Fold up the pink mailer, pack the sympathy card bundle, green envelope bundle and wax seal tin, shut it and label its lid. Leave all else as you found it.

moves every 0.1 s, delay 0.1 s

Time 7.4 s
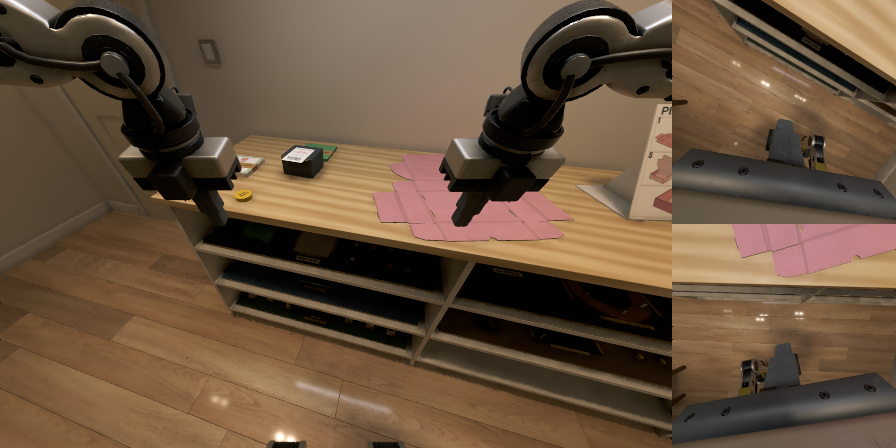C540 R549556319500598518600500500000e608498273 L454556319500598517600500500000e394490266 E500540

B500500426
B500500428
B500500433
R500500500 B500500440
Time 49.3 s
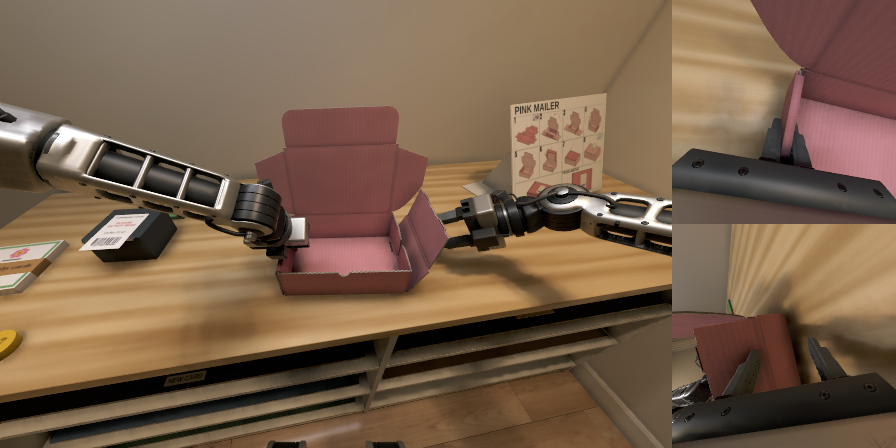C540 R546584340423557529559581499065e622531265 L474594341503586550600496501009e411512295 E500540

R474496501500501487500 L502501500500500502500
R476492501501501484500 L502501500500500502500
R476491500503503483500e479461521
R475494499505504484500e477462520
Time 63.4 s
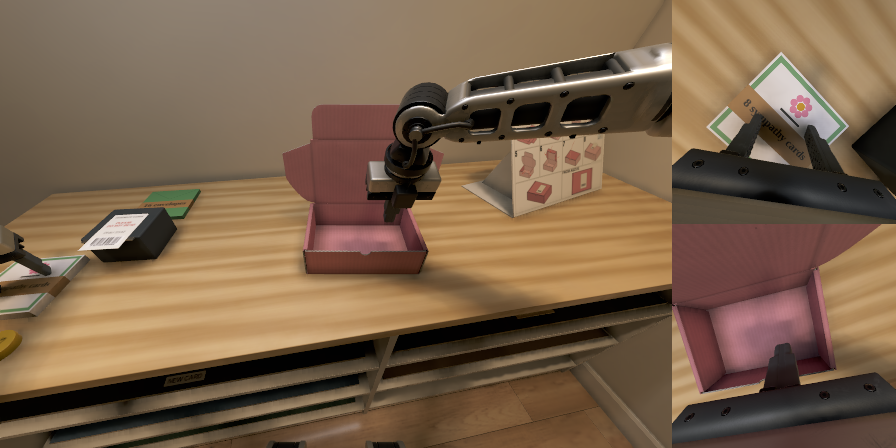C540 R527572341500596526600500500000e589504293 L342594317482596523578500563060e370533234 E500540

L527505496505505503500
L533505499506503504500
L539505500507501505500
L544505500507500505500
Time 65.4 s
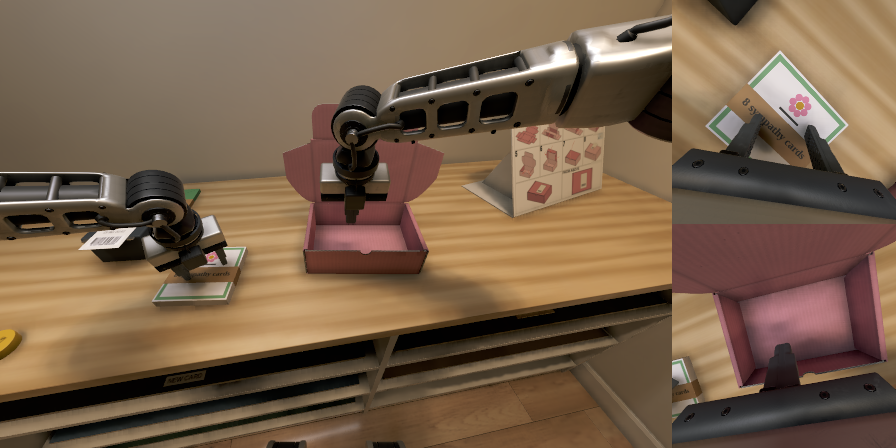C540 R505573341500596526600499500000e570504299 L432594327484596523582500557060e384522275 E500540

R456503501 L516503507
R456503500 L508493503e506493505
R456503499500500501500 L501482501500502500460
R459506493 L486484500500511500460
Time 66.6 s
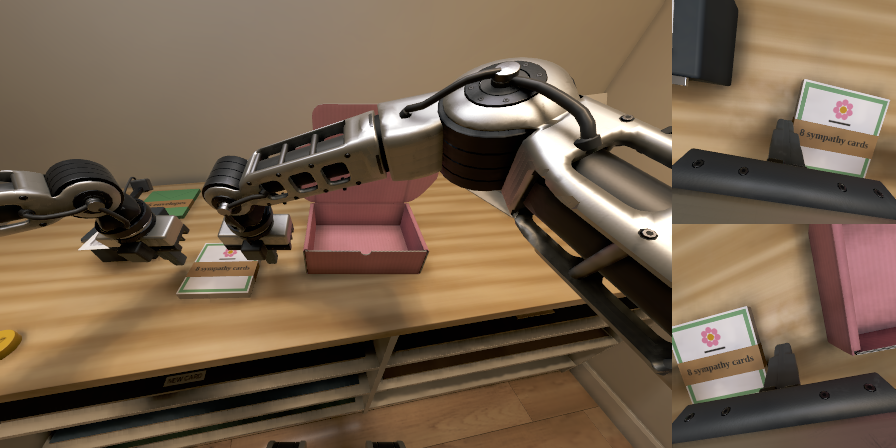C540 R466591328500597526600500500000e534515301 L417591328500596526600500501000e375526257 E500540

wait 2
L500500500
hold
R501499501
hold
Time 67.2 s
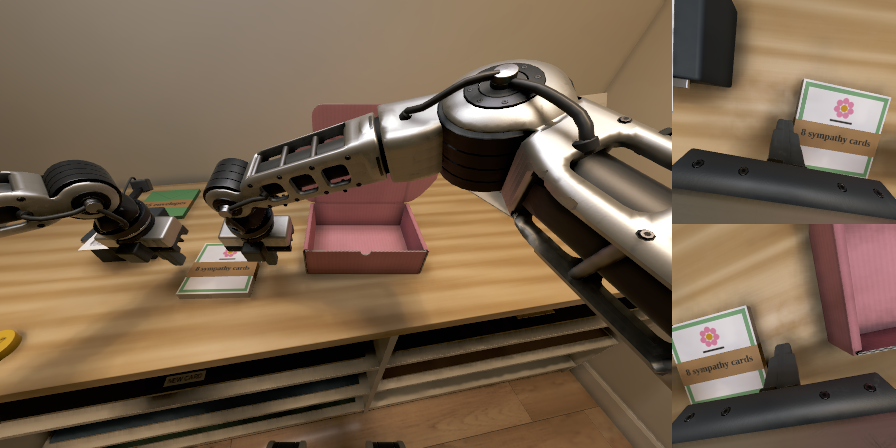C540 R466591328500597526600500500000e534515301 L417591328500596527600500500000e374526257 E500540

hold
hold
R490513502500499500500 L498512500499498500500
R482524503500497500500 L497523500499497500500
R483521503 L500521501
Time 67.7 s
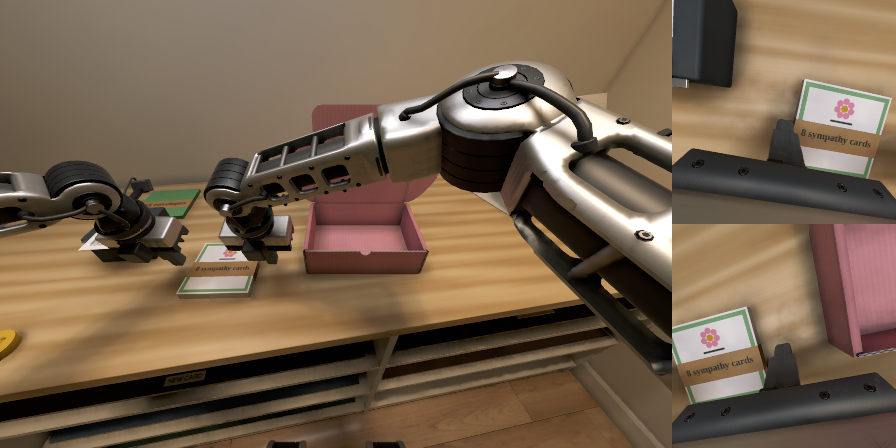C540 R464594329499597526600500501000e530519301 L417594328499597526600500502000e375527258 E500540

R488509501 L506510501
R491503500 L510503500
R493500500 L508500500
R496494500 L504494500e500495500
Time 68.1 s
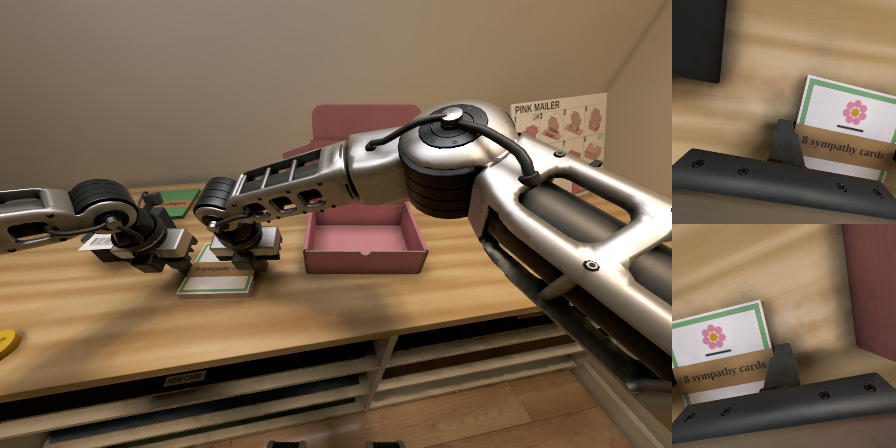C540 R459598330499597526600500503000e526522299 L419598328499597526600500503000e375527260 E500540

R497487499 L503487500e500494499
R498475499 L503475500e498493495
R497468499 L503468500e497492493
R498477499 L503476500
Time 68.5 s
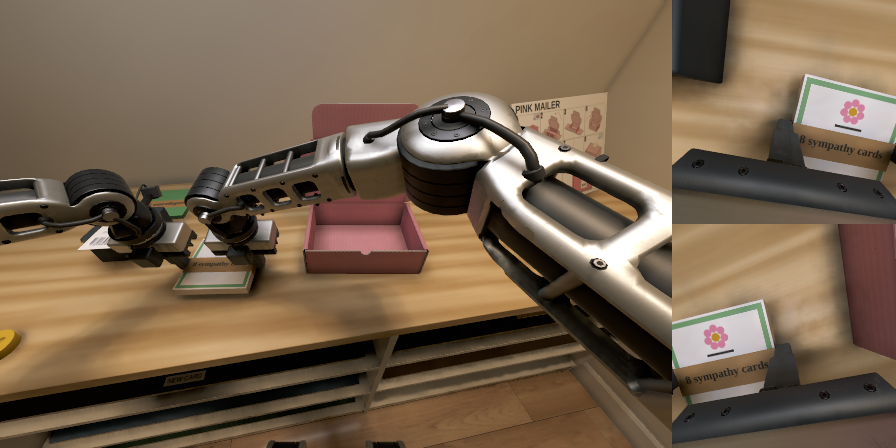C540 R459593330500596526600499503000e526519299 L419593328498597526600501503000e376525259 E500540

R497490499
hold
hold
R511487510 L516487511
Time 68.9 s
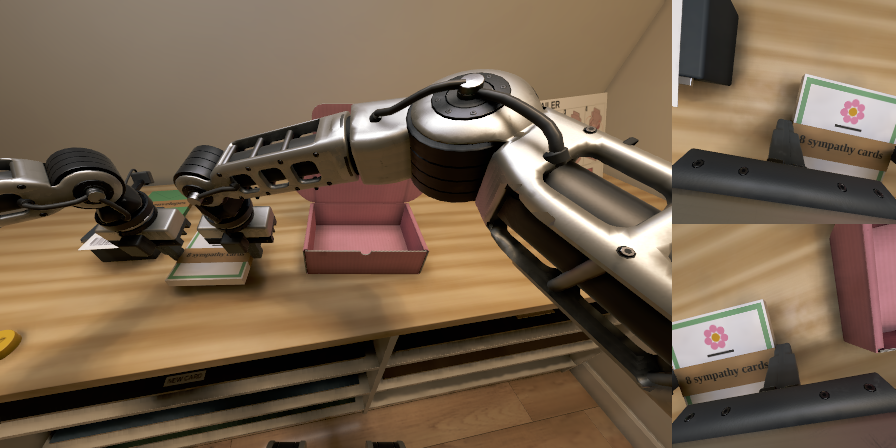C540 R459587330500597526600499502000e527517298 L419587328498597526600501503000e375524258 E500540

R525475521500500501500 L530475523
R534471526 L539470528501501499500
R535473523 L540473525
R540480515500500501500 L545480517e527481532
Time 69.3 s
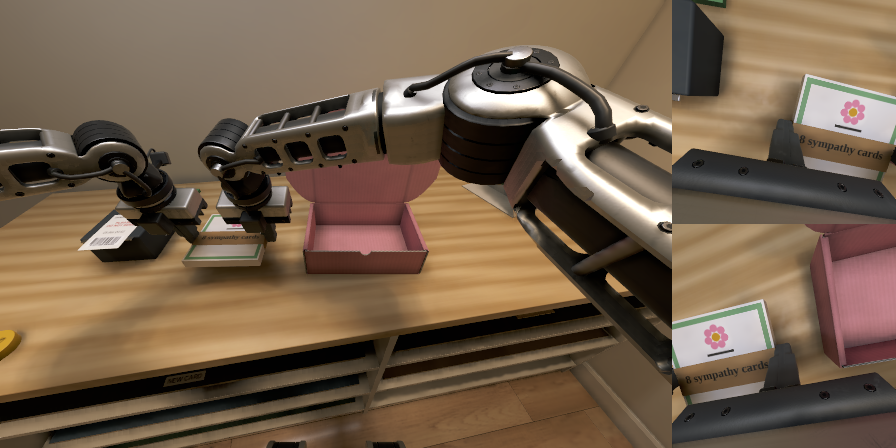C540 R470578338500596526600499502000e539511301 L430578337498597526600501503000e383517272 E500540

R546488509500501501500e544485502 L551487510500501499500
R549494503 L554493505
R549497500 L554497502
R549499498 L554499500501501499500
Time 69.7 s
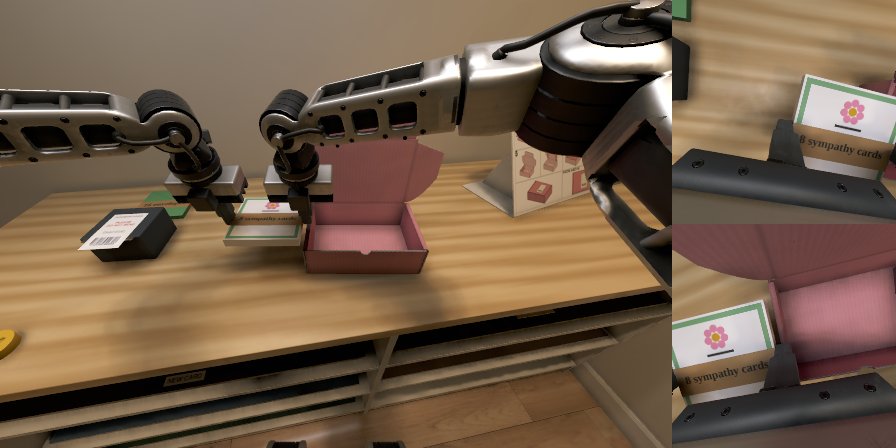C540 R487574342500596527600500501000e553506302 L448574341498597526600501503000e393512282 E500540

R550499499 L555499500
R550499501 L555499503
R550499504500501501500 L555498506500501499500
R549498507 L554499508e545496520
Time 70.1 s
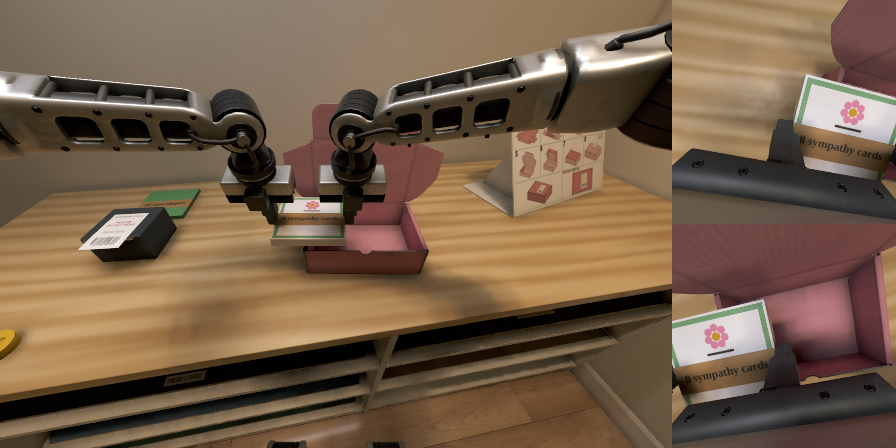C540 R512574342500596527600500501000e578505297 L472574342498597526600501502000e413510295 E500540

R547500509 L553501509
R540510509e527506489 L545510510
R530521509 L535520509
R515528506 L520528506501501498500
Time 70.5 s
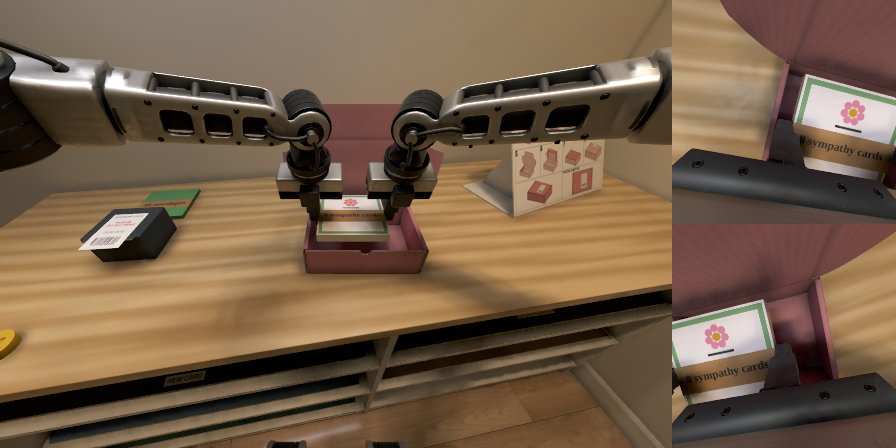C540 R531577346500596527600500500000e590508293 L491577346498597525600501502000e430512302 E500540

R504532502 L509532502
R498533499 L503533500
R497532500 L502532500
R497526504 L503526504
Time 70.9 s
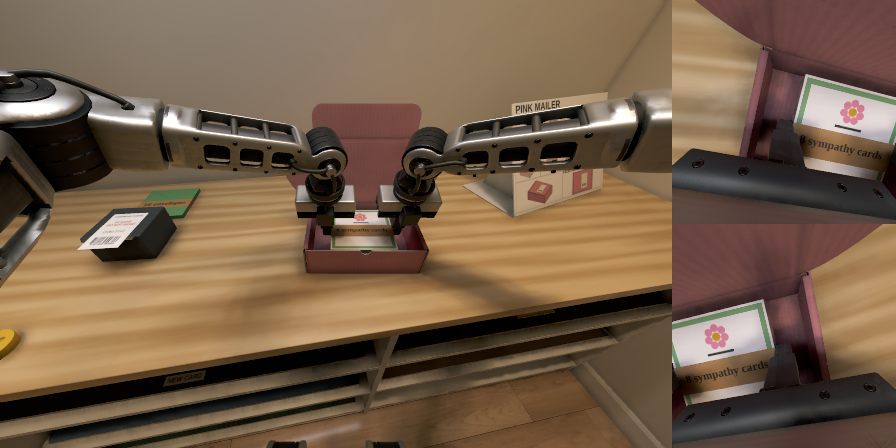C540 R534591347500596526600500500000e590515295 L495591347499597526600501501000e432519304 E500540

R498518507 L502518508
R503508506 L497508506
R508501502 L492501502
R508498500500500500500 L492498500
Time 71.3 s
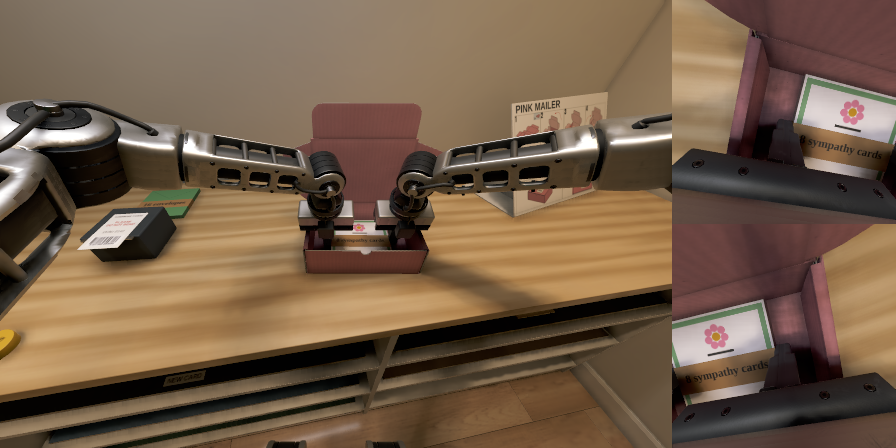C540 R534597349500596526600500500000e590518296 L494597349500597526600500501000e432522304 E500540

hold
hold
hold
R500482496 L500473495
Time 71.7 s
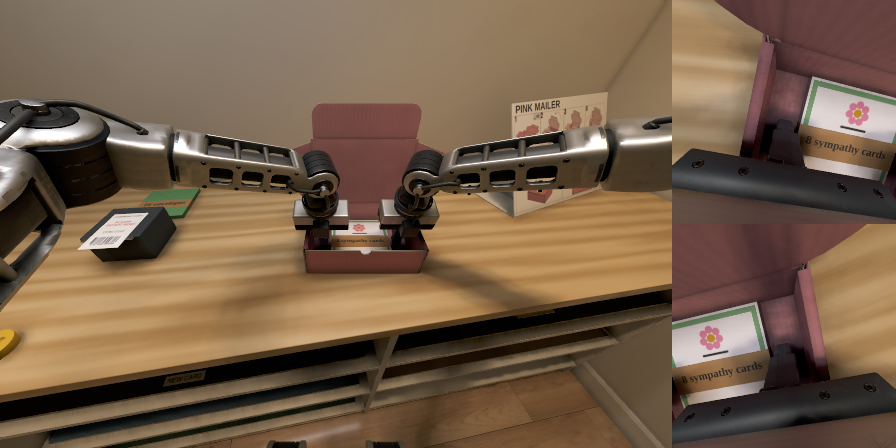C540 R536597349500596526600500500000e591518295 L492597349500596526600500501000e430522304 E500540

R500464492e506479491 L498448489e491469493
R499454489 L487442485e480466488
R497457489 L472455485500500500540e470474485
R485466489 L455477490501498501540
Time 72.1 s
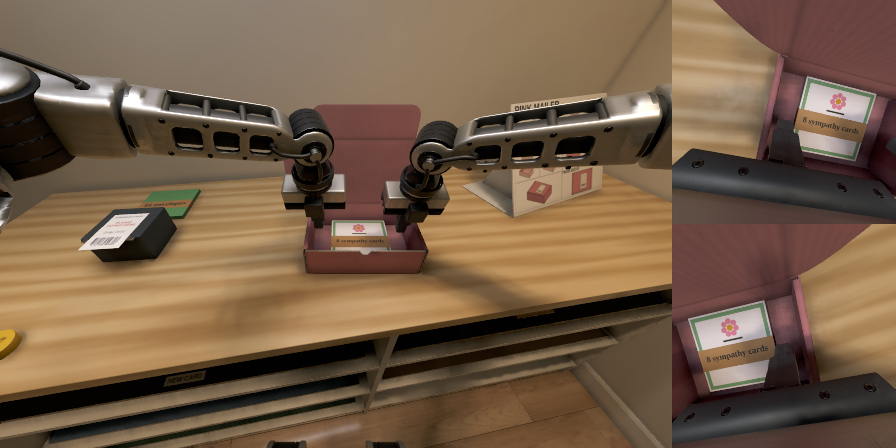C540 R536582346500596527600500500000e593511293 L488578344500596527600500501003e426513301 E500540

R472475489 L442495496502496501540
R462484489 L437505508503494501520
R460490491 L439506521504494501500
R475497494 L441505528504494501500
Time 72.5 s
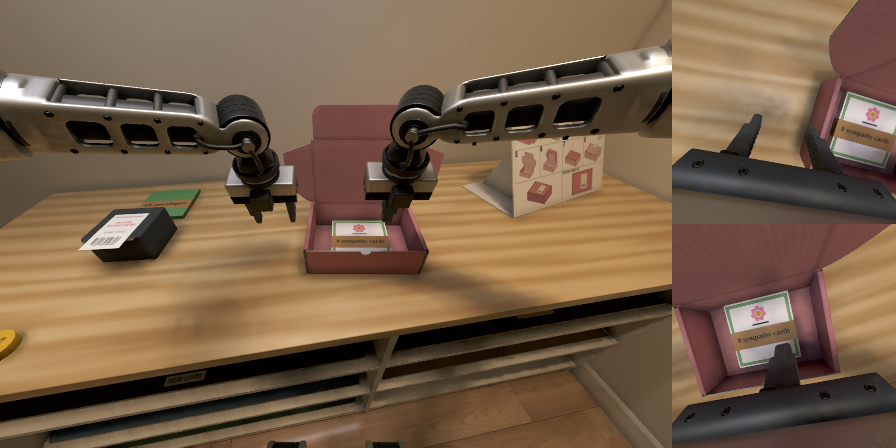C540 R524572341500596526600500500000e588505293 L465575345497595531600500507060e407510292 E500540

R491500498 L441505530504493501500e477508485
L442504531504493501500e482506487
L442503531505494501500
L441504530505494502500
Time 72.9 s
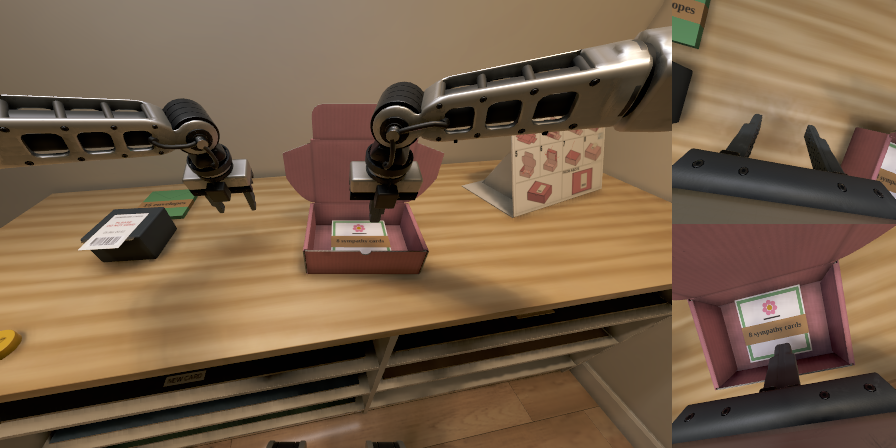C540 R519572340500596526600500500000e583504295 L439577358493593536599501517060e396514286 E500540

L441505530505494502500
L442505531505494501500
L442504531505493501500
L442504530504493501500
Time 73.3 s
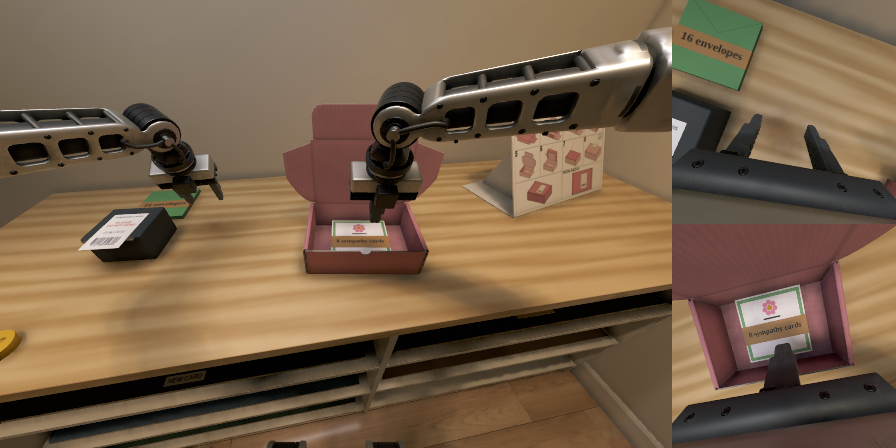C540 R519572340500596526600500500000e583504295 L410579373487590542596501527060e392520283 E500540

L443503530504494501500
L446503530505494501500
L449504529505494501500
L457515524505494501500
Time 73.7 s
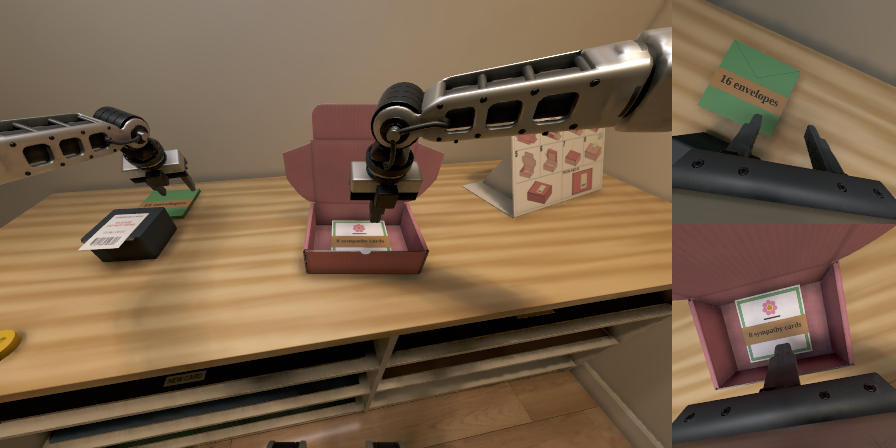C540 R519572340500596526600500500000e583504295 L389581383483588545594500535060e394524286 E500540

L467530519505494501500
L481528512504496501500
L494513506
L501501502
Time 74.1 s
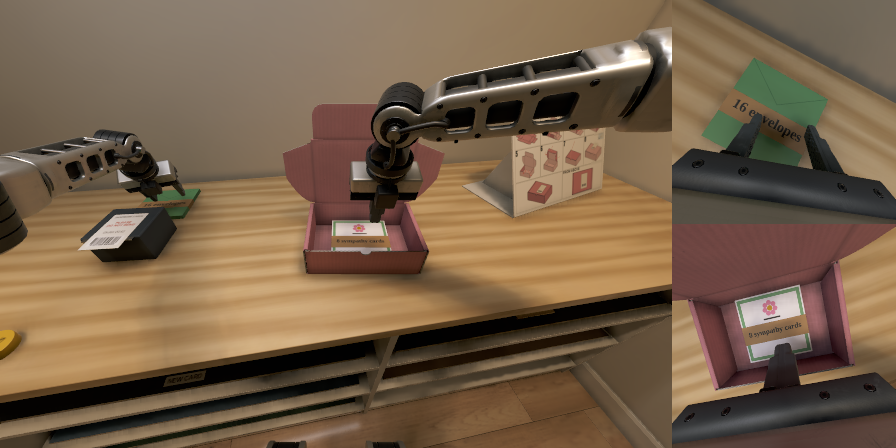C540 R519572340500596526600500500000e583504295 L377590390479585548591500541060e403533293 E500540

hold
hold
L500505500
L499511500
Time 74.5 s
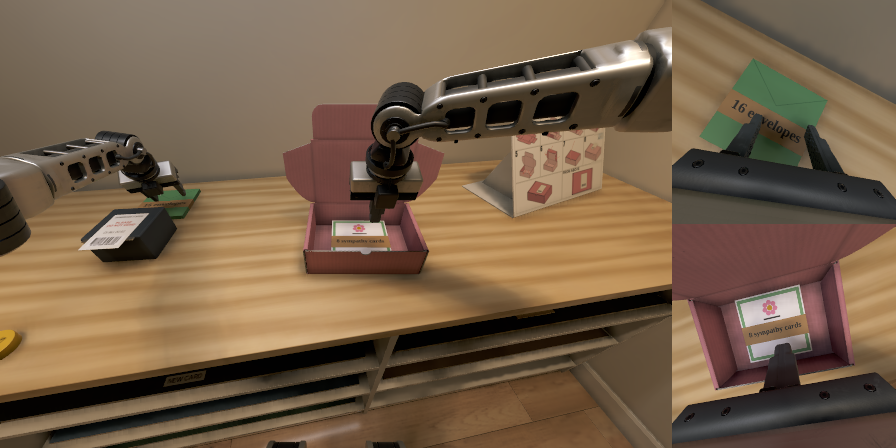C540 R519572340500596526600500500000e583504295 L377590390479585549591499541060e403534293 E500540

L499515500
L499514500
L505509500
L511506500
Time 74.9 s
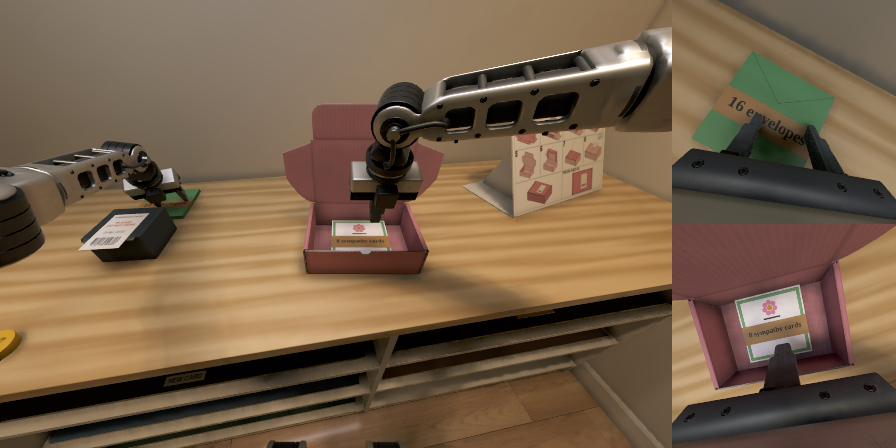C540 R519572340500596526600500500000e583504295 L376595390478584549591500541060e404537294 E500540

L523506502498501499500
L535506502497501499500
R500500501 L546506503496502498500
L551506503495502498500e515493509
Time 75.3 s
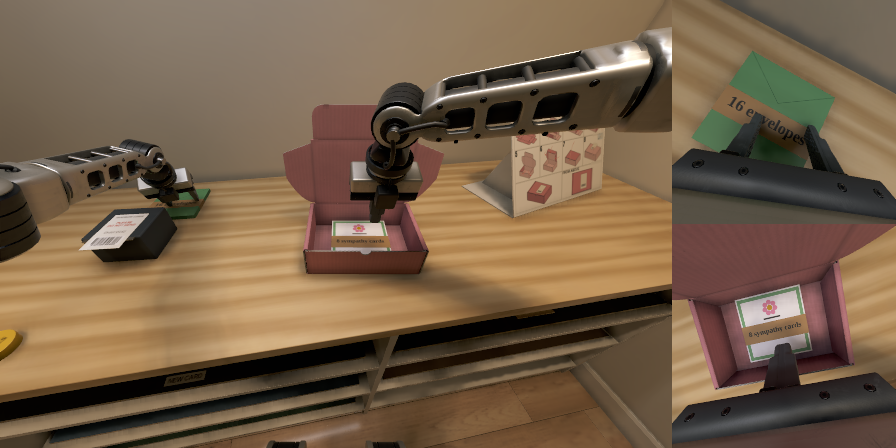C540 R519572340500596526600500500000e583504295 L386595391478585548591500541060e404535294 E500540

L553506503494502497500
L553506502493502497500
L552506498493502497500
L552506492493502497500
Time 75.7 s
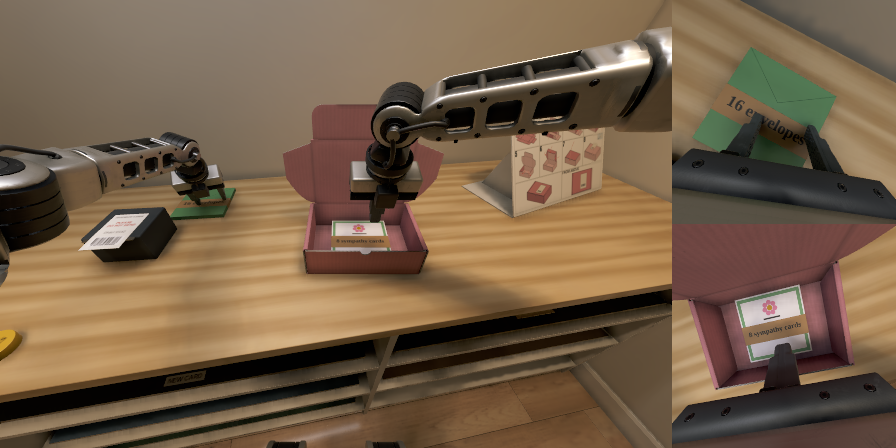C540 R519572340500596526600500500000e583504295 L407595393482589542592500538060e412533298 E500540

L546506480492502497500
L539506468491503496500
L530506459491502496500
L525506454491502496500
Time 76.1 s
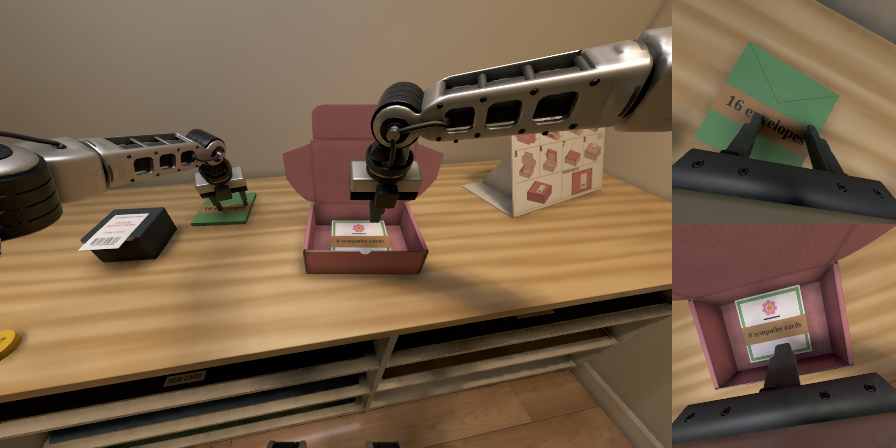C540 R519572340500596526600500500000e583504295 L425596383488593533593500535060e412529299 E500540

L523506452493502497500
L521506451
L521506451498501499500e481487485
L521506451498502499500e485488487
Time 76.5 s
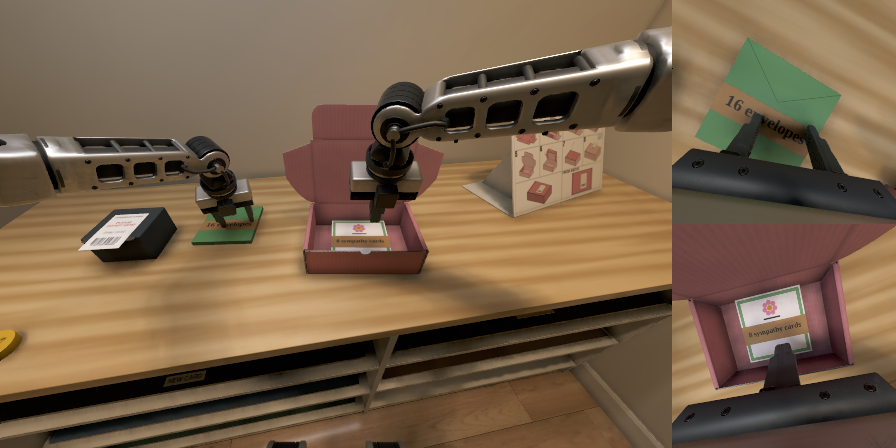C540 R519572340500596526600500500000e583504295 L434596364490596528594500533060e402524292 E500540

R487501501 L522506451e486494488
R470502501 L521506451498501499500
R459503500 L519506455498501500500
R457503500 L516506461498501500500
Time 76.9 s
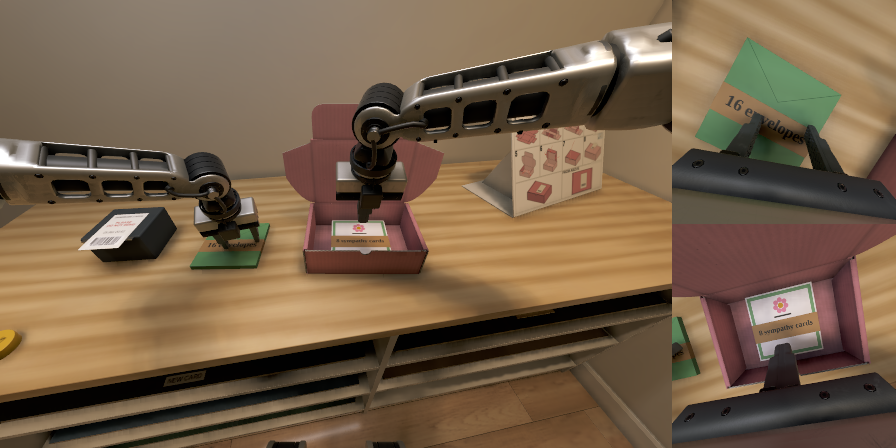C540 R509572341500596526600500500000e574504298 L444596343491596528595500531060e395519286 E500540

R457503500 L512506470498501499500
R457503500e460501506 L507506480
R457503500 L504497489
R458503500 L501485494498500500460
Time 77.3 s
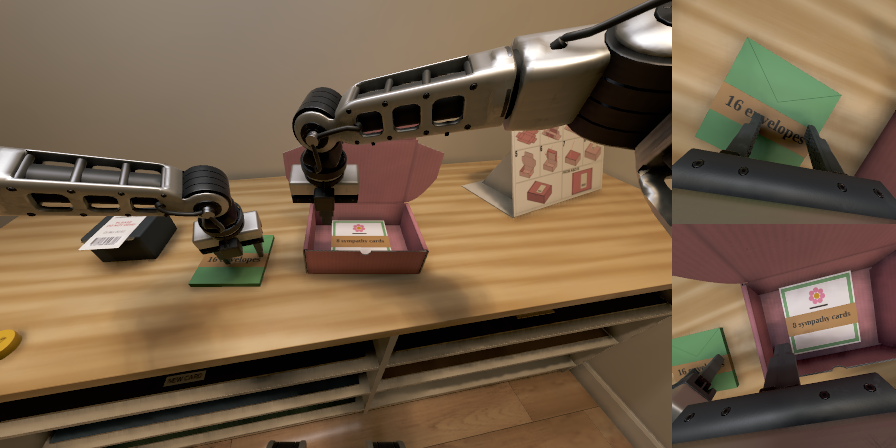C540 R493574340500597526600500500000e561505301 L448596335492596527595500530060e394519285 E500540

R458504499 L486482500500504500460
R458505498 L467490501499509499460
R463513493 L454499501499512499476e471505467
R471522487 L452501501499513500500e474504466
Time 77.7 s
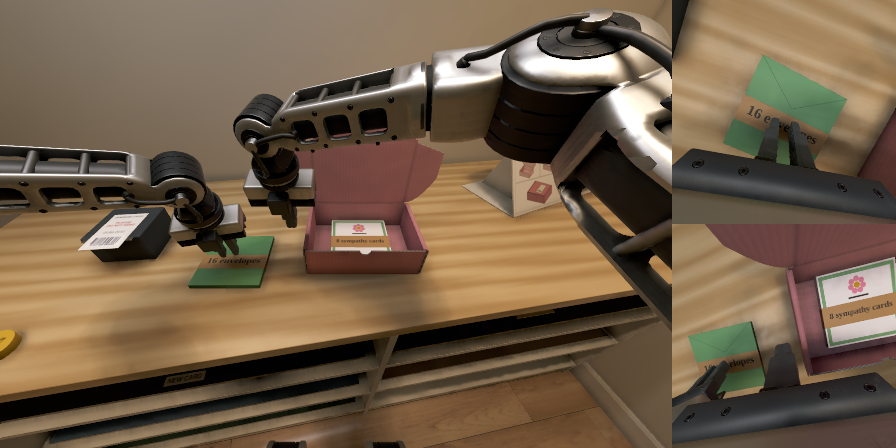C540 R475576340500597526600500500000e543508301 L439591334494596526598500522000e389518279 E500540

R482531488 L452500501499514501500
R490538493 L453500502499513500500
R496529497 L466501501500509500500
R499513499
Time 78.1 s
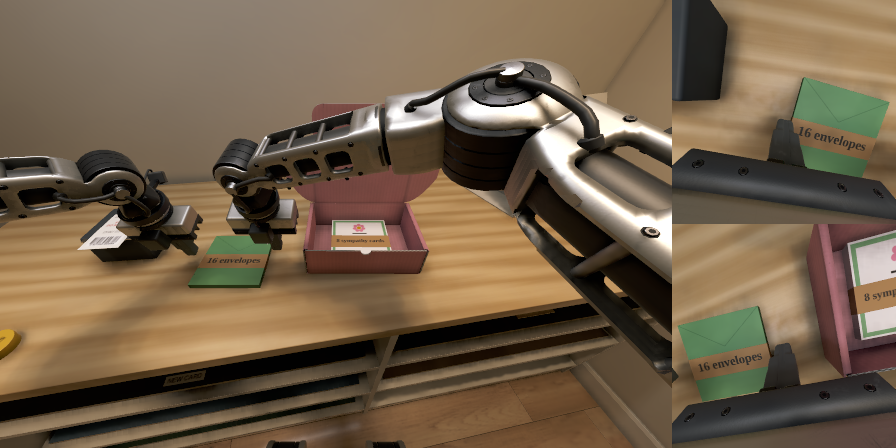C540 R468589335500597526600500500000e535515301 L419591335500597526600499503000e379521265 E500540

L498499500
hold
L500501501
R497509501 L503509502500501500500
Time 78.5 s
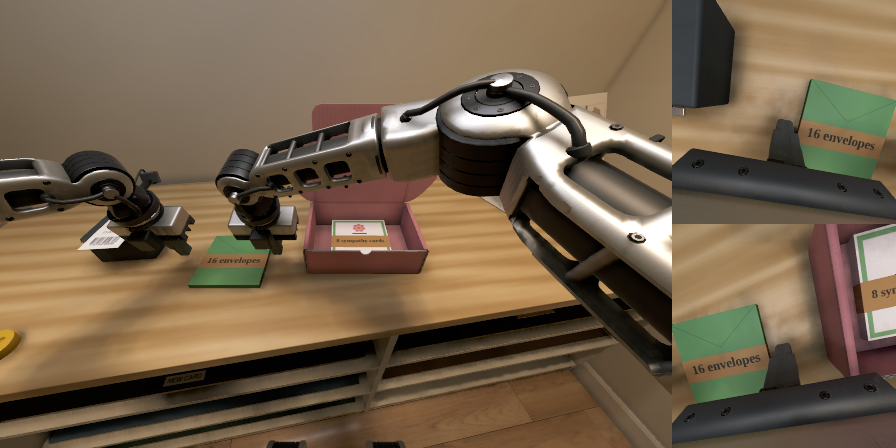C540 R468591335500596526600500500000e534517301 L417591335500596526600500501000e377522262 E500540

R494521502 L505521502
R491522501 L507522502
R490512501 L509513501
R491504500 L509504500
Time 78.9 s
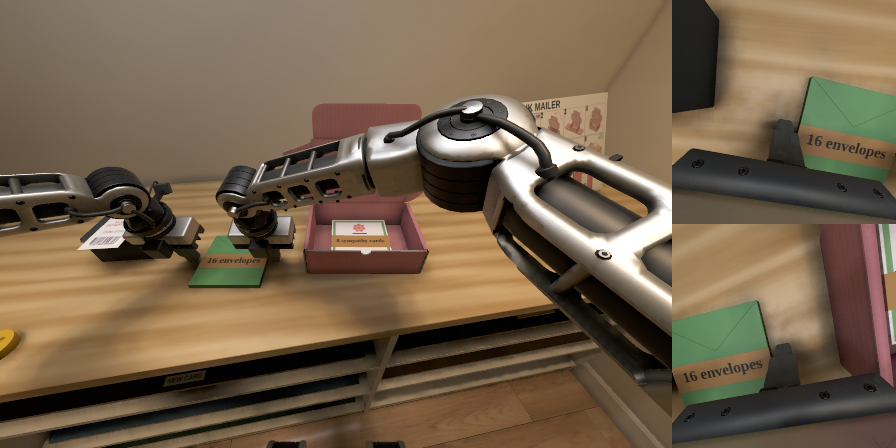C540 R464598336500597526600500500000e530522301 L420598336500597526600500500000e379524266 E500540

R492501500 L509501500
R495496500 L506496500
R497489500 L503490500
R497478499 L503478500
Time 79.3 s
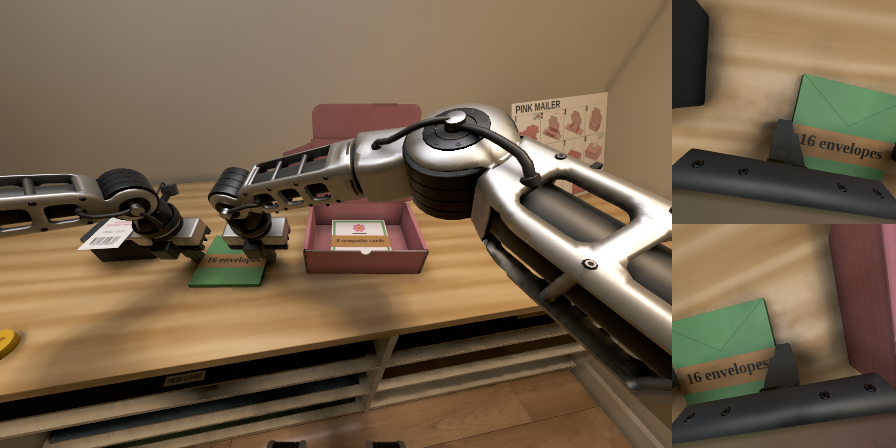C540 R463596336501596526600499500000e528522300 L422597336499596526600501501000e379523267 E500540

R497468499500500501500 L503468499e499488495
R497473499 L503473499
R497487499 L503487500
hold
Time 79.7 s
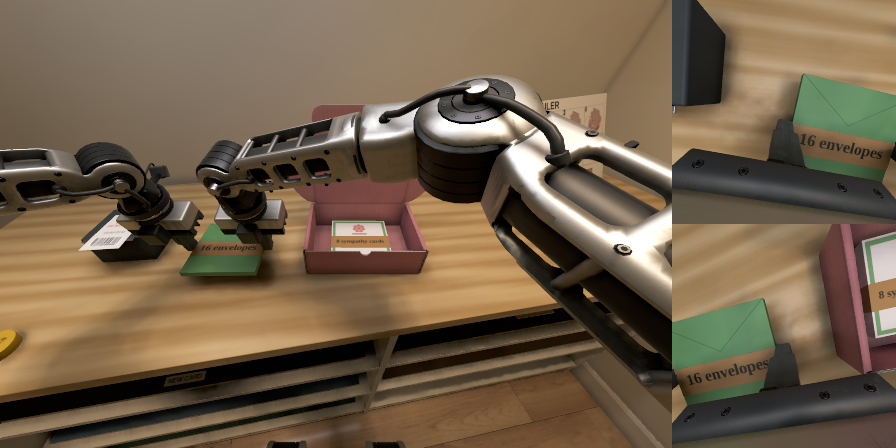C540 R463588336501596527600499500000e529518300 L422588335499596526600501501000e379520265 E500540

R497499499
L504498500
R508488504 L514487505
R522472511 L528472512
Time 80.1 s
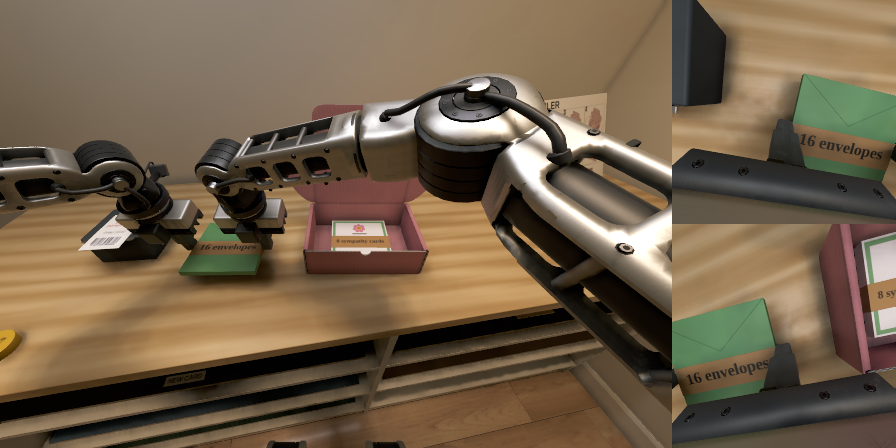C540 R464586337501596526600499500000e531516300 L423586336499597526600501501000e380519266 E500540

R535466514 L541466515
R542471511 L548471512
R548482506 L554482507e529481529
R551491502 L557492503
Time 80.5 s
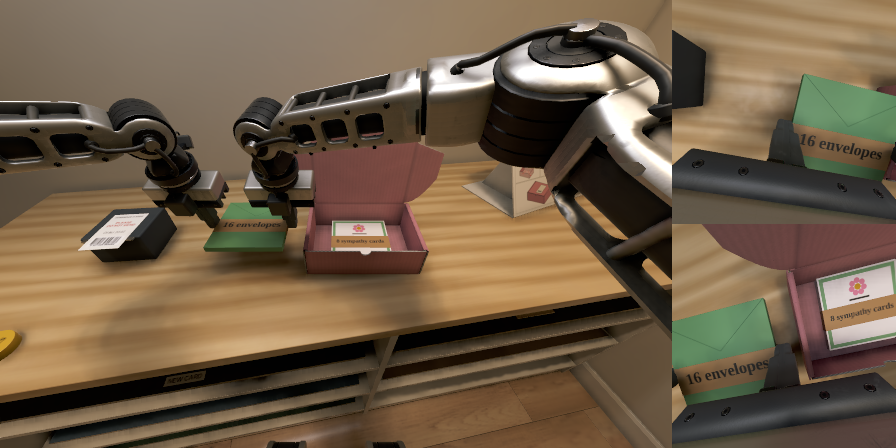C540 R482575342501596527600499500000e548508302 L441575341499597526600501501000e390512278 E500540

R553497500e552489496 L559497500
R553499499 L559499499
R553499500 L560499501
R554499502 L560499503
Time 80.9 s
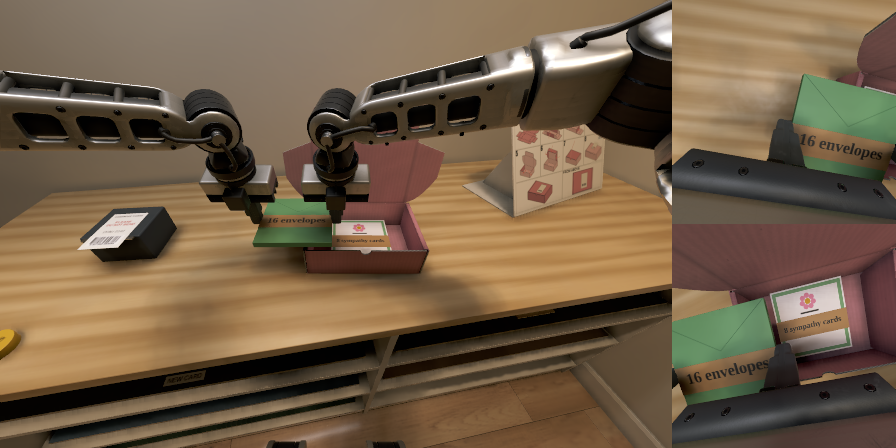C540 R506574342501596527600499500000e570504299 L465574342499597526600501501000e405508290 E500540

R553499505 L559499506
R552499508 L558499508e549497521
R546507510 L552507510
R537518510 L543518510
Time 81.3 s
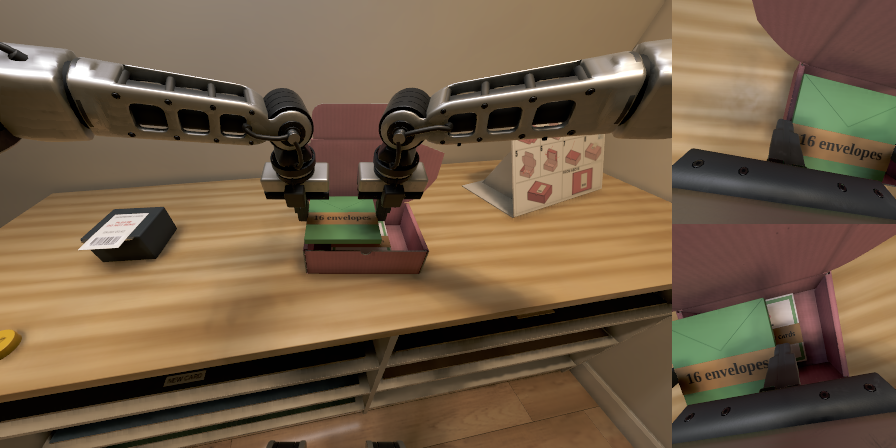C540 R526574345501596527600500499000e584506295 L485575345498597526600501501000e420507297 E500540

R522525507 L528524508
R507524503 L514524504
R499522500 L505523500
R497522499 L503522499
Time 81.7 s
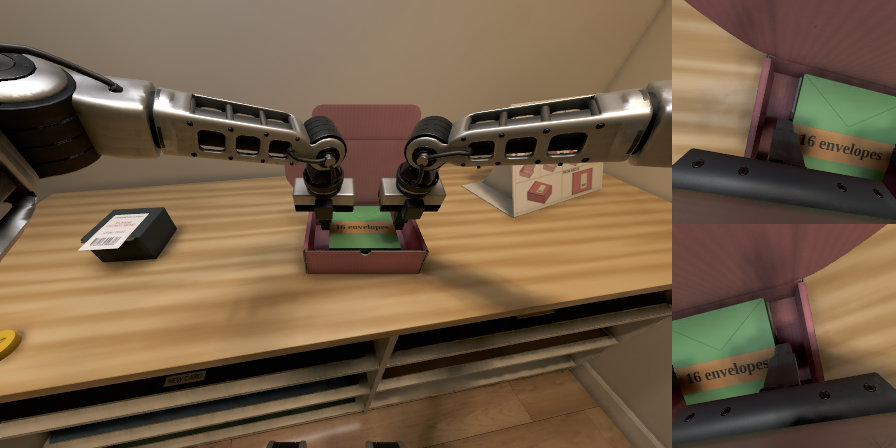C540 R535584347501596526600499499000e592511293 L494585347499597526600501501000e432512302 E500540

R497521501e496507504 L503520502
R497518504 L503518505
R501510504 L499511504
R506502502 L493503502
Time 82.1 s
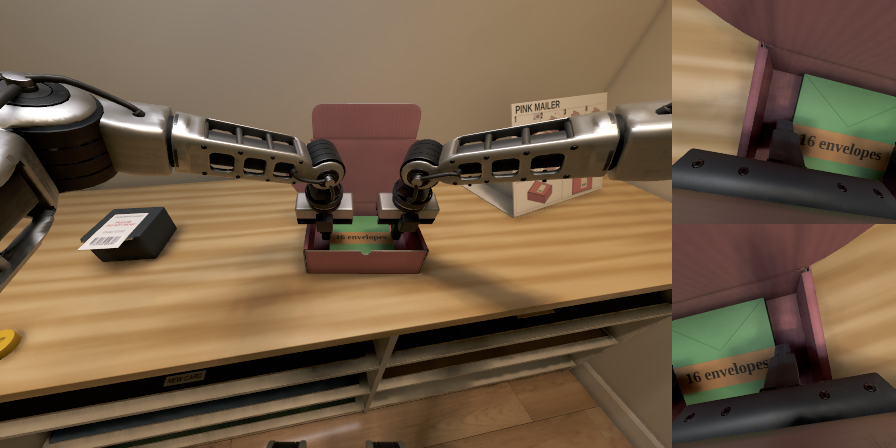C540 R535593348501597526600499500000e590514295 L494593348499597526600501501000e433517303 E500540

R508499500 L491498500
hold
R501500500
hold
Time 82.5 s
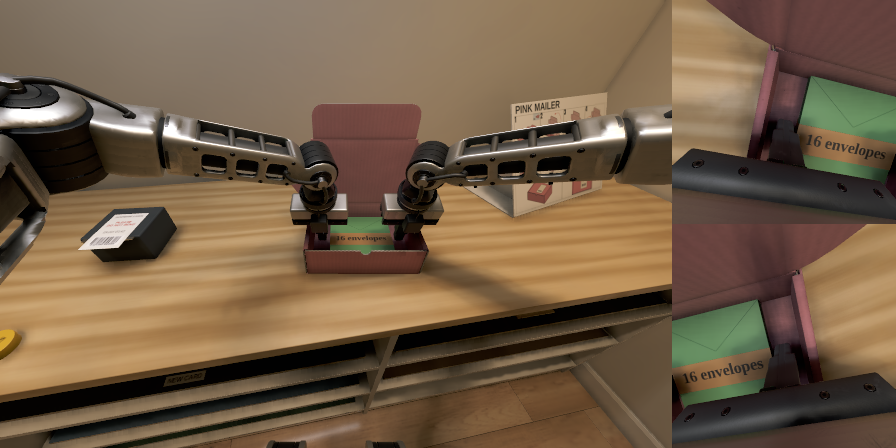C540 R537593349500596526600500500000e592515294 L492593348500596526600500500000e430517303 E500540

R500499500
R501488497 L500482496
R502473492 L499456489
R505462488 L484451484e478469486
R508461488 L464465483500500500540
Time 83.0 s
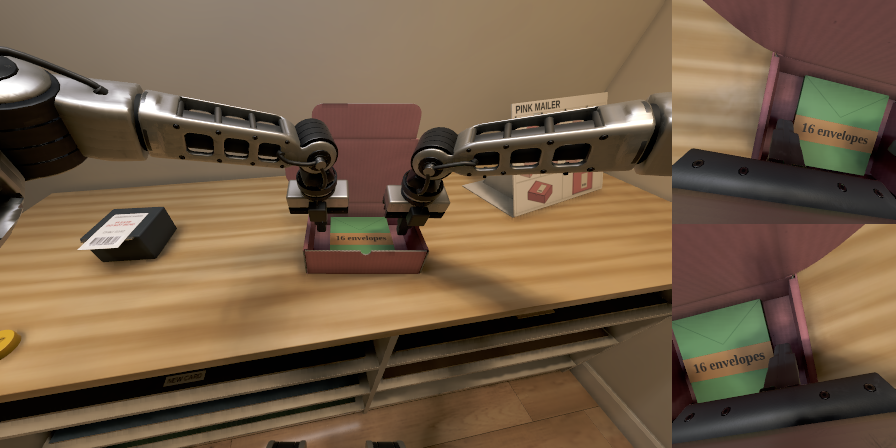C540 R538585346500596526600500500000e594512293 L491581345500596527600500500000e428513302 E500540

R515466491 L448484484499499500540
R523470493 L441497483499497500540
R531475495 L439503479499496500540
R535479497e521496478 L440503475500495501533
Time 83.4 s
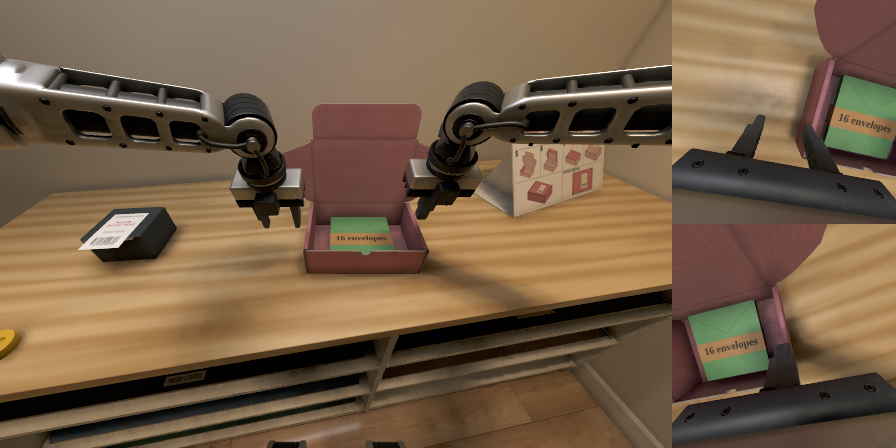C540 R546571343500596526600500500000e601507285 L469575338500596526600499503067e409507292 E500540

R536481498e520497478 L440502473500494501500
R536481498 L440502473499493500500
R525487498 L441502473499494500500
R511495500 L440503473500494501500
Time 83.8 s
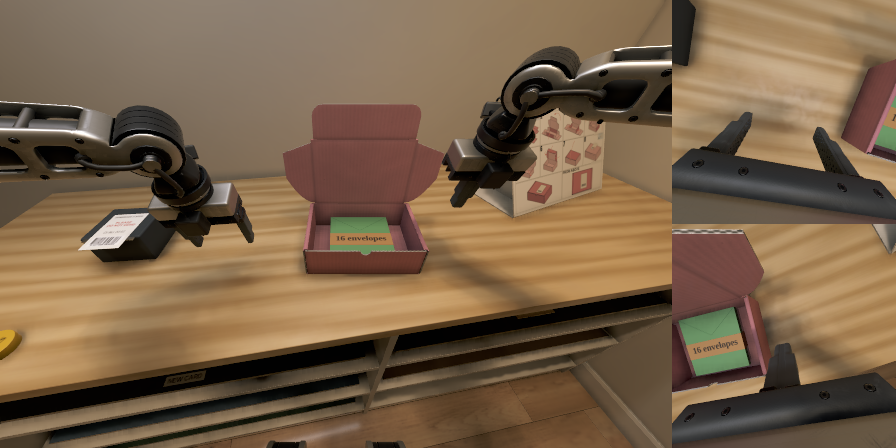C540 R561562342499596526600501500000e611506275 L440576325497597526599499513086e383513269 E500540

L440502474500494501500
L440502473499494500500
L440502473499493501500
L440502473500493501500
